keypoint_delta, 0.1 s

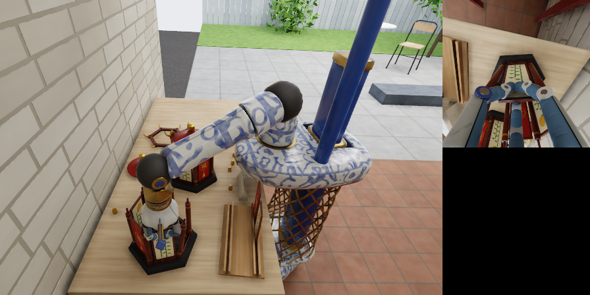R -132 602 404, -5 99 9, -95 -7 31, 2, tips 0 -9 145, 6 1 145, -10 7 147. Base. Camera 765, 3 60 80, 100 -4 0

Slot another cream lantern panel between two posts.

R501502500494500502502500496t500508496i488496493m514490491 B500500500
